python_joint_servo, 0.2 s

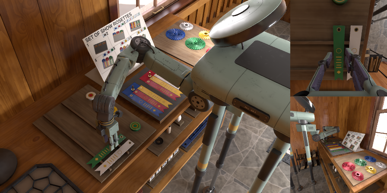R joints -1 105 -84 114 107 -89 26, 446 380 60, 0 0 -100, -100 0 0, 38. Torso joints 604. Base. Camera -161 848 1132, 45 -52 -72, -76 -65 0
arm.servo_j([-0.014, 1.841, -1.467, 1.991, 1.862, -1.549, 0.446])
arm.gripper.move(0.038)
torso.move(0.604)
base.move(0.000, 0.000, 0.000)

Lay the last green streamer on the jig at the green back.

arm.servo_j([-0.019, 1.831, -1.480, 1.992, 1.848, -1.542, 0.448])
